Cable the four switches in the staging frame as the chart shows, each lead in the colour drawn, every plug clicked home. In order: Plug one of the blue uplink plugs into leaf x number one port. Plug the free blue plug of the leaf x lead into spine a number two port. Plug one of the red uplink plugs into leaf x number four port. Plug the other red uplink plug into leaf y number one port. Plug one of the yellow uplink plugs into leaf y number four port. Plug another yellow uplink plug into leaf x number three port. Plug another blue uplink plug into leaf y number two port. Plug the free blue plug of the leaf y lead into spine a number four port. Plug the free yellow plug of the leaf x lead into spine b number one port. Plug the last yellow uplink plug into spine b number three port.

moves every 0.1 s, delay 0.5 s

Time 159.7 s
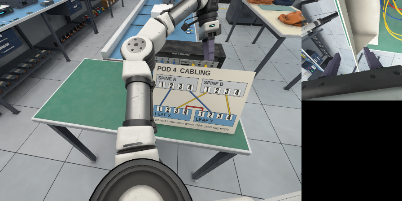C550 R563576368517584448515550585060e493552335 E490550

hold
hold
hold
hold
hold
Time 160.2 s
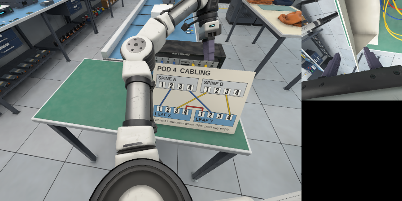C550 R563576368517584448515550585060e493552335 E490550

hold
hold
hold
hold
hold
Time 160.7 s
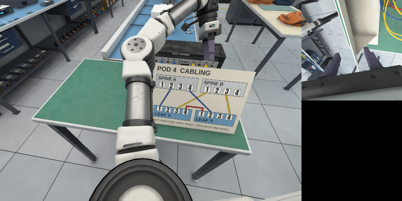C550 R563576368517584448515550585060e493552335 E490550

done
